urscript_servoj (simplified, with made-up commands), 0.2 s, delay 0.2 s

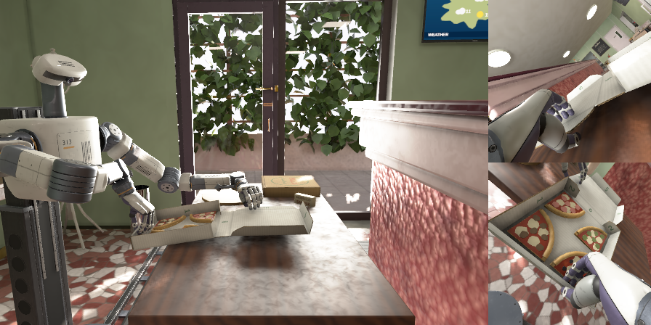R joints 83 17 -103 130 49 -86 98, 342 24 844, -18 -7 -98, 93 31 -19, 6, tips 16 35 124, 22 55 126, 4 55 125, -13 53 121, -28 52 109. L joints 34 36 -10 59 115 -66 -89, 664 312 853, 45 -54 -71, -35 63 -70, 35, tips 15 -19 124, 21 -68 125, 4 -70 125, -12 -69 121, -27 -70 109. Torso joints 643. Base. Camera 1012 -927 1282, -28 94 -18, 96 29 -1
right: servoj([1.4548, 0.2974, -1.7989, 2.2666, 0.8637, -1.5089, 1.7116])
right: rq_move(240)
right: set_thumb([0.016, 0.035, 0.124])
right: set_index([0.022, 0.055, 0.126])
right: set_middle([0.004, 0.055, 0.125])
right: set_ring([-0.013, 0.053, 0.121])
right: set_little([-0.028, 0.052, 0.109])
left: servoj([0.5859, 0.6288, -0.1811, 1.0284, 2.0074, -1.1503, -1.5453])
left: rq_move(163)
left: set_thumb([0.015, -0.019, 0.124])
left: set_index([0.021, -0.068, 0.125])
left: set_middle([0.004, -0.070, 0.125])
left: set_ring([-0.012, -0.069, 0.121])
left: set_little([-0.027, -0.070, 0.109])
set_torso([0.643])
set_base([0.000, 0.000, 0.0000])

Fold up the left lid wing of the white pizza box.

right: servoj([1.4534, 0.2967, -1.8001, 2.2620, 0.8702, -1.5085, 1.7084])
right: rq_move(255)
right: set_thumb([0.017, 0.062, 0.112])
right: set_index([0.020, 0.040, 0.119])
right: set_middle([0.005, 0.048, 0.121])
right: set_ring([-0.012, 0.048, 0.119])
left: servoj([0.5764, 0.6269, -0.1692, 1.0214, 2.0152, -1.1506, -1.5571])
left: rq_move(179)
left: set_index([0.021, -0.060, 0.125])
left: set_middle([0.004, -0.063, 0.125])
left: set_ring([-0.012, -0.062, 0.121])
left: set_little([-0.027, -0.064, 0.109])
set_base([0.000, 0.000, -0.0002])
